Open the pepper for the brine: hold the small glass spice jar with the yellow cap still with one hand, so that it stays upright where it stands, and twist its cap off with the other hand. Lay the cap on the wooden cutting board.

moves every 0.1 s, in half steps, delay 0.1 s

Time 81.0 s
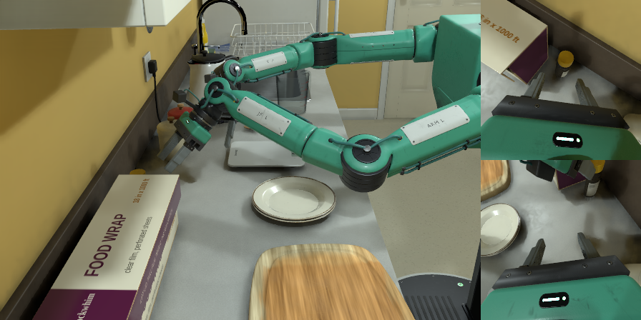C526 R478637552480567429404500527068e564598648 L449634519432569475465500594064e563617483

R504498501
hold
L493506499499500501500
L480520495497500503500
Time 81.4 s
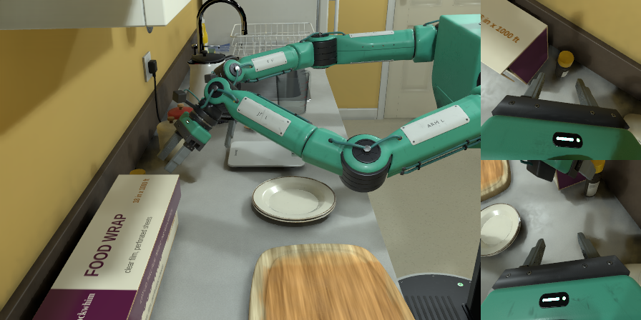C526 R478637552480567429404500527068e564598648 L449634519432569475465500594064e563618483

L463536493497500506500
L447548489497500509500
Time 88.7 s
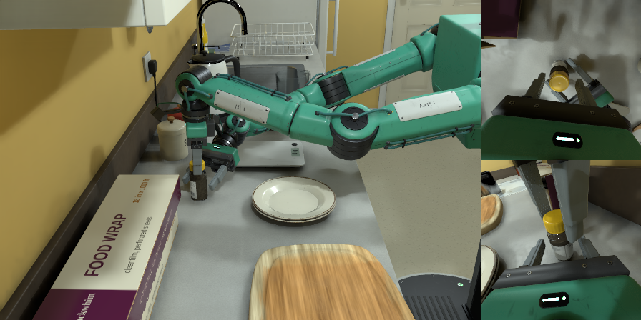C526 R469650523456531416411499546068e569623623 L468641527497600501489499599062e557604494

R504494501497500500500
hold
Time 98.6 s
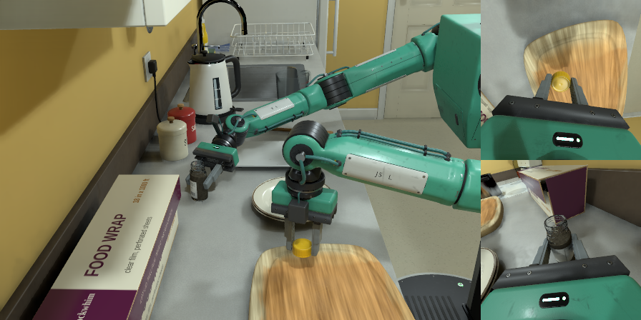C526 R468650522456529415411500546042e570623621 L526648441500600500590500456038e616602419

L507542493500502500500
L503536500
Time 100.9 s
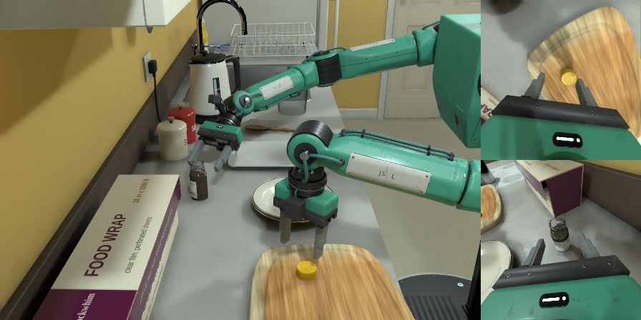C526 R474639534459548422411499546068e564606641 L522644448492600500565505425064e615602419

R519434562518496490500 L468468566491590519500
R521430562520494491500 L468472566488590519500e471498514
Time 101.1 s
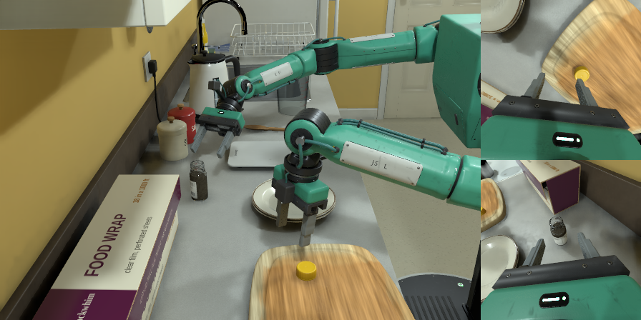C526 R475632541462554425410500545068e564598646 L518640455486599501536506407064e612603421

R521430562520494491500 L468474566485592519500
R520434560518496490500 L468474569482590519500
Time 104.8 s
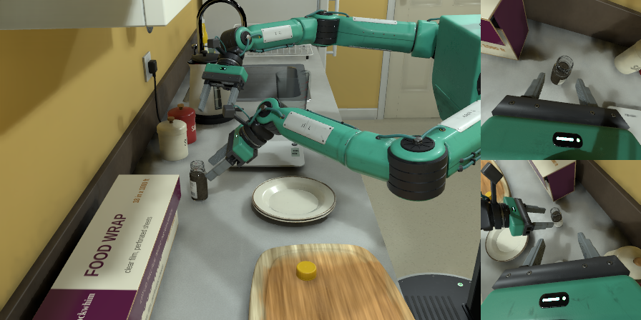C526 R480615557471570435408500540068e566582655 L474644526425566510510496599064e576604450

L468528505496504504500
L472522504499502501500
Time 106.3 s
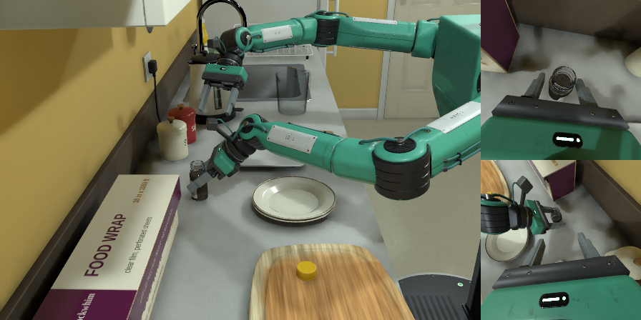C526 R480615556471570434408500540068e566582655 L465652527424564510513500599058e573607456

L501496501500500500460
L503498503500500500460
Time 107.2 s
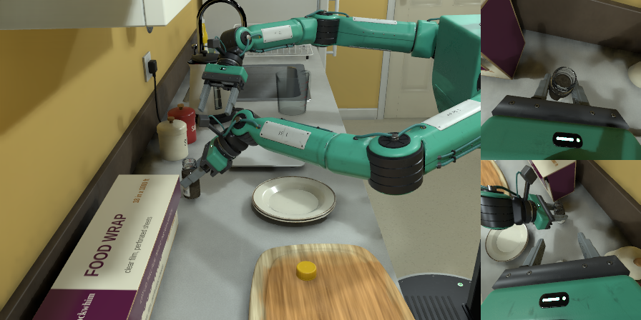C526 R480615556471570435408500540068e566582655 L458649525424565501502500600041e569606461

L441494475499466501500
L437496473500466503500
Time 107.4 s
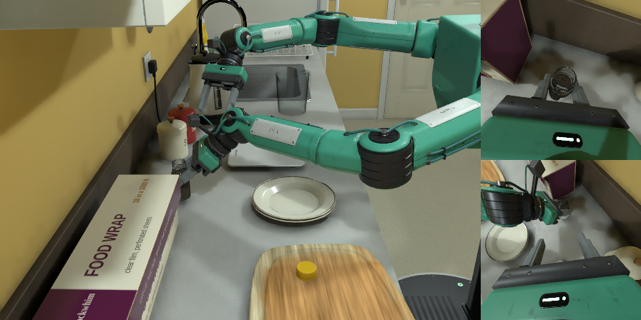C526 R480615556471570435408500540068e566582655 L451649522424565491489501599041e566606468

L431498474501470501500
L430498472500474500500
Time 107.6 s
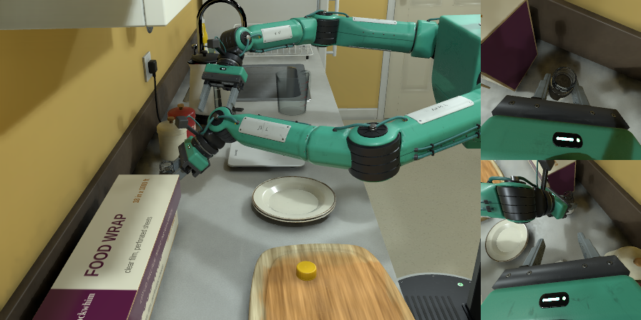C526 R480615556471570435408500540068e566582655 L443649519426565483478500597041e562606477

L440502476499478501500
L453506483499484501500
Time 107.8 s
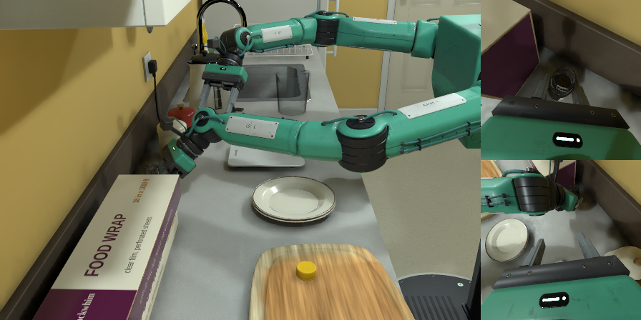C526 R480615556471570434408500540068e566582655 L435649516427565477469500595041e559605487

L473508488499490501500
L490508493
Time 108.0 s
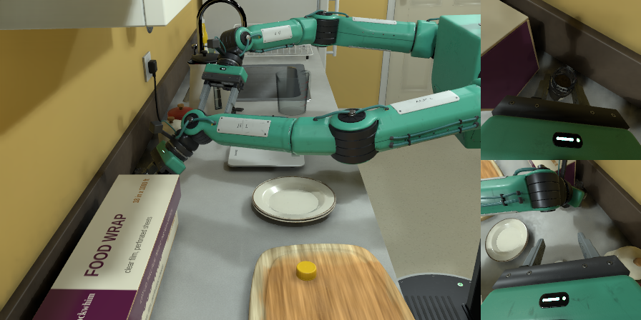C526 R480615557471570434408500540068e566582655 L431650515428565474466500594041e558605491

L498508496
hold
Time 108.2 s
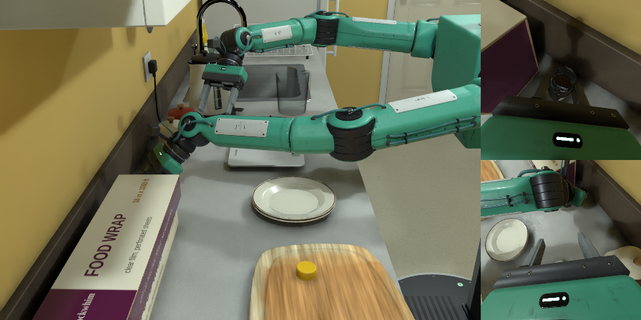C526 R480615557471570434408500540068e566582655 L430651514428564473465500594041e557606495

hold
hold
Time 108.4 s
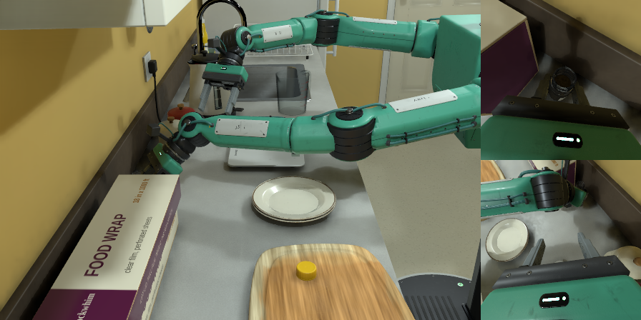C526 R480615557471570434408500540068e566582655 L430651514428564473465500594041e557606495

hold
hold
L504498501
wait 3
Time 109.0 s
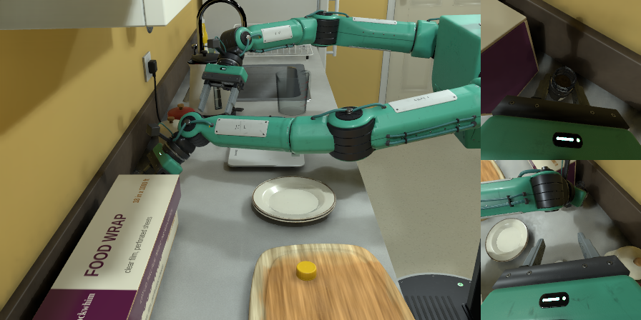C526 R480615556471570434408500540068e566582655 L430651514428564473465501594041e557606495

L506496500
hold
hold
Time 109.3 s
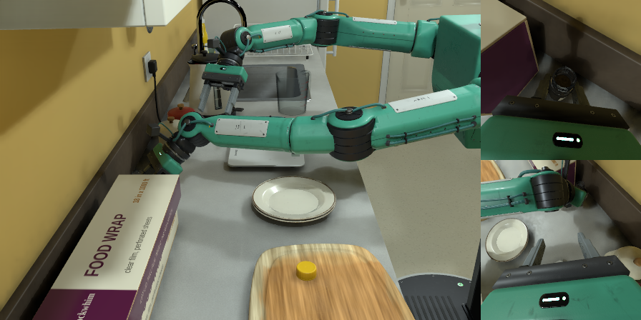C526 R480615556471570434408500540068e566582655 L430651514428564473465500594041e557606495

L504496501
L504496501500500500523
hold
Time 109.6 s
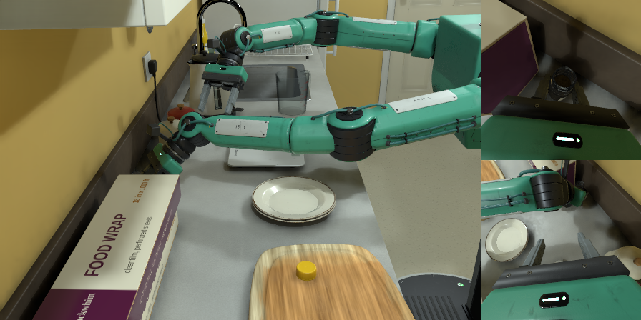C526 R480615556471570434408500540068e566582655 L430651514428564473465500594041e557606495

hold
hold
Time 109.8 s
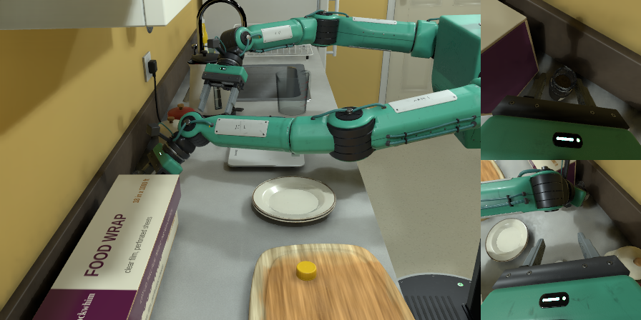C526 R480615556471570434408500540068e566582655 L430651514428564473465500594064e557606495

hold
L511492503
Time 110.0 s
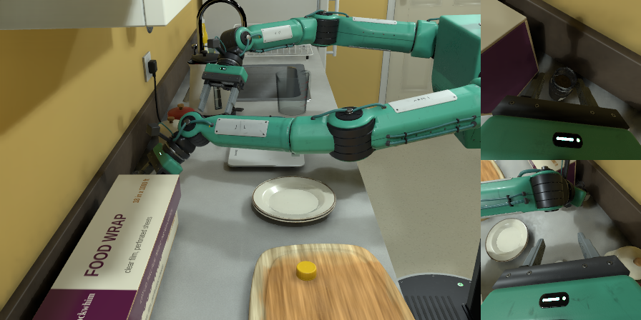C526 R480615556471570434408500540068e566582655 L430651514428564473465500594064e557606495

L521486506
L536472512
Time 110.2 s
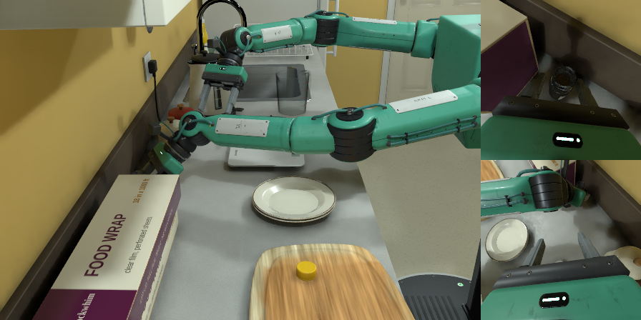C526 R480615557471570434408500540068e566582655 L432650515428564473465500594064e558605492

L549458518
L557446518501504499500
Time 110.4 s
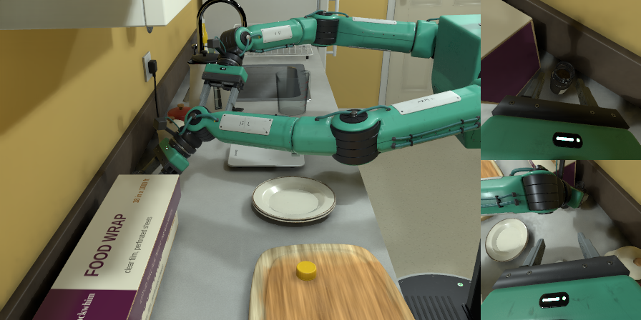C526 R480615556471570434408500540068e566582655 L437646517428564473465500594064e559604486

L561438520501510496500
L567430519500516494500
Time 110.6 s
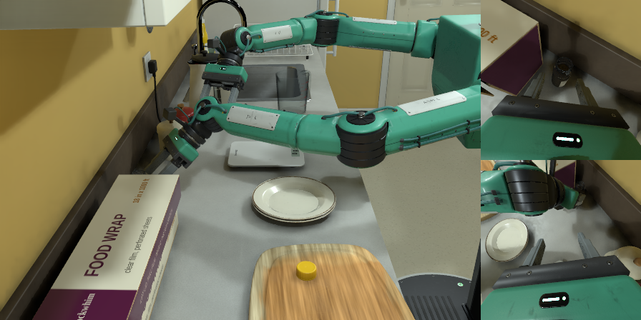C526 R480615556471570434408500540068e566582655 L444640518428565476469500595064e561602478

L571428521501520493500
L573428519503522491500
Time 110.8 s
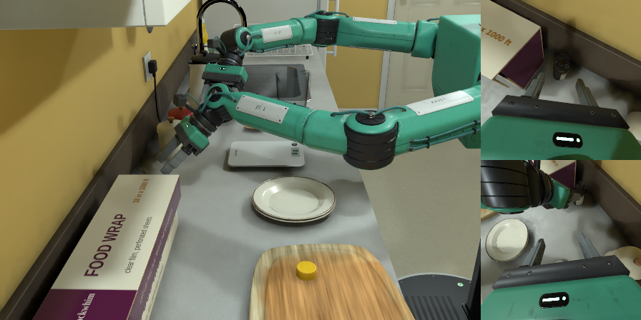C526 R480615556471570434408500540068e566582655 L451632520428567481476501597064e564599471

L568432518503520491500
R503498503 L554446516501516493500e513474471
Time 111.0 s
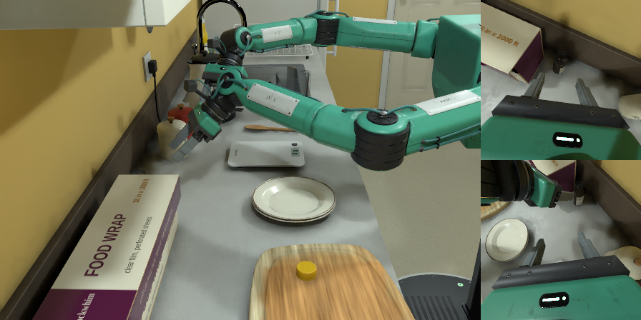C526 R480615556471570434408500540068e566582655 L457627522428568486482501598064e565597467

L537460513501512496500e508476483
L519480507e503488494
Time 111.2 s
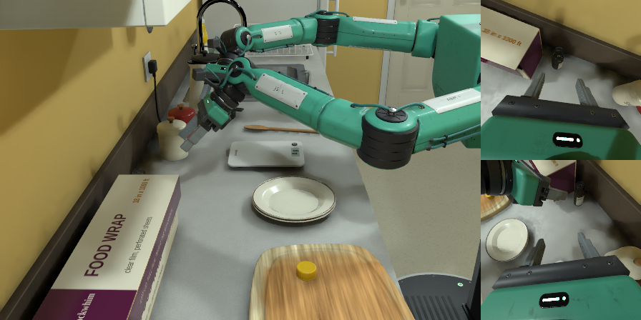C526 R480615557471570434408500540068e566582655 L463621523429570491488500599064e568593462

L506492503e497500503
hold
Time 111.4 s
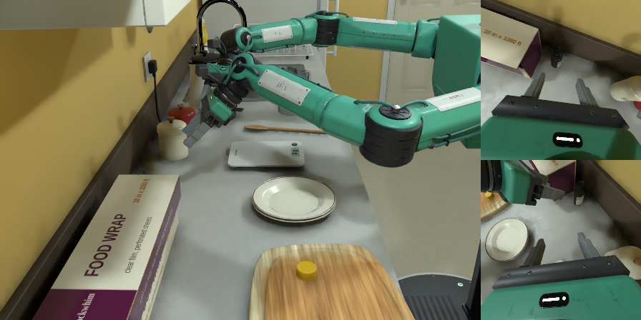C526 R480615557471570434408500540068e566582655 L463620523429570492488500599064e568593462

hold
hold
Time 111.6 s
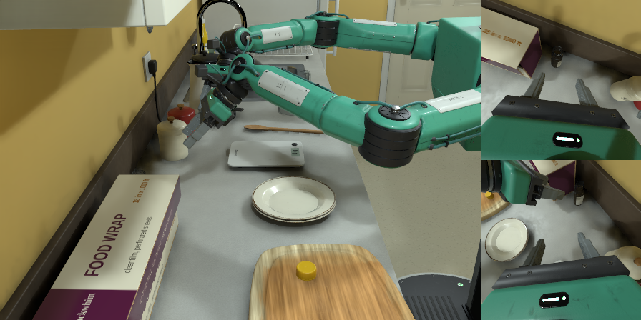C526 R480615556471570434408500540068e566583655 L463620523429570492488500599064e568593462

hold
hold
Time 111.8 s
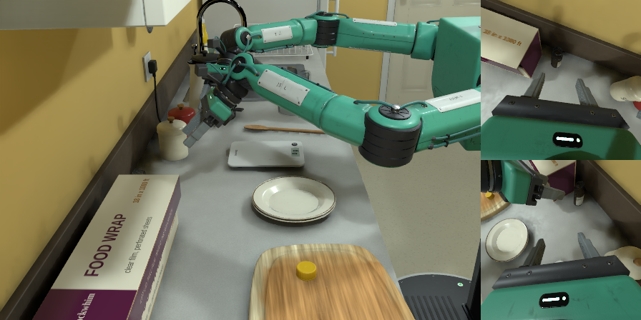C526 R480615556471570434408500540068e566582655 L463620523429570492488500599064e568593462

hold
hold
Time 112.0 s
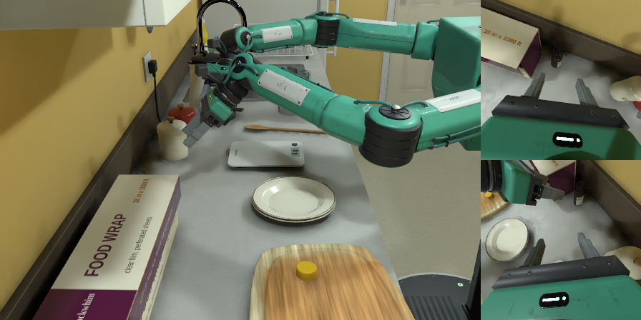C526 R480615557471570434408500540068e566582655 L463620523429570492488500599064e568593462

hold
hold
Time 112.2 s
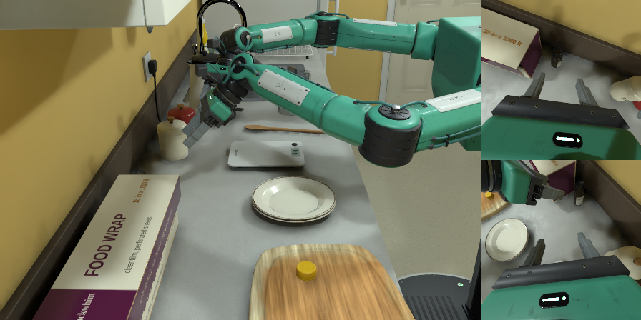C526 R480615557471570434408500540068e566583655 L463620523429570492488500599064e568593462

hold
hold
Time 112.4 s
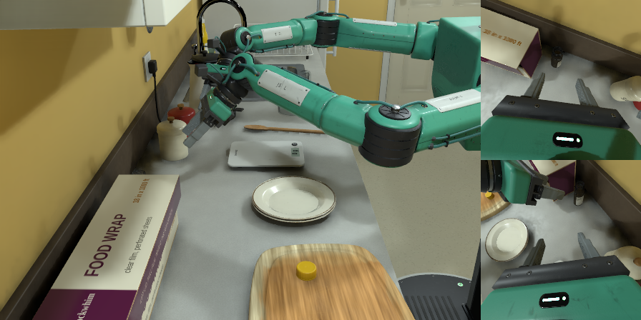C526 R480615557471570434408500540068e566583655 L463620523429570492488500599064e568593462

done
